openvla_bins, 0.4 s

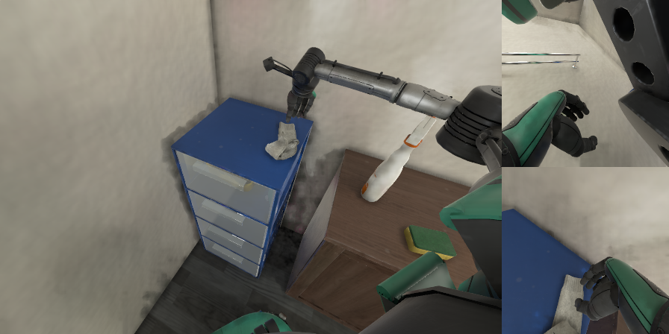R 134 -176 681, -14 68 72, 38 -64 67, 26, tips 15 26 124, 21 67 126, 4 67 125, -13 68 122, -28 69 109. L -264 380 362, -25 -46 85, 4 87 48, 42, tips 15 -18 124, 21 -75 125, 4 -76 125, -12 -76 122, -27 -78 109. Base. Head -25 41. Camera 656, 4 -69 -72

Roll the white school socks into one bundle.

130 118 146 136 98 93 70 128 128 128 128 128 128 128 128 128 128 128 128 128 128 128 128 128 128 128 128 128 112 128 128 128 128 128 128 128 128 128 128 128 128 128 128 128 128 128 128 128 128
